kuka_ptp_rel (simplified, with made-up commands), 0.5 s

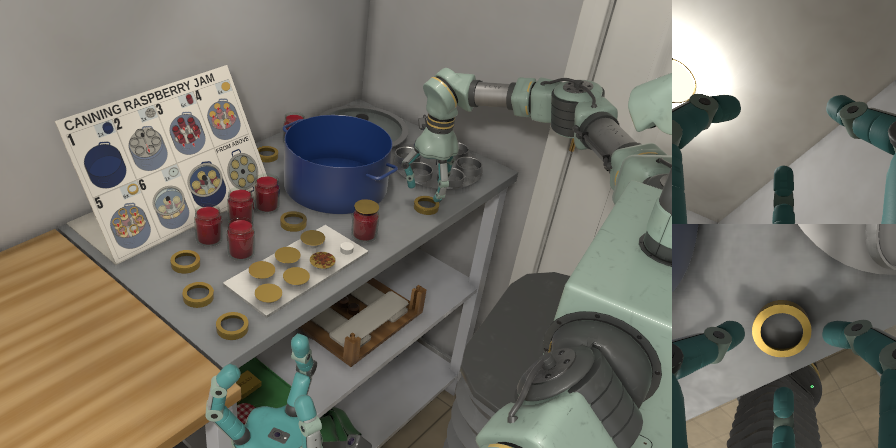R joints 88 56 -101 60 -113 94 -44, 545 -517 61, 0 0 -100, -95 -33 0, 67, tips 0 -42 147, 36 21 147, -36 21 147. L joints 44 77 -81 123 -3 151 -32, 299 388 395, 0 0 100, 14 -99 0, 73, tips 0 45 147, 39 -22 146, -38 -23 146. Torso joints 379. Base. Camera 13 773 926, 42 -70 -58, -83 -55 6

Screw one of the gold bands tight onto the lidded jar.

R: PTP_REL {A1 -1.29, A2 -0.41, A3 0.29, A4 -0.78, A5 0.44, A6 -1.28, A7 0.19}
L: GRIP(73.7)
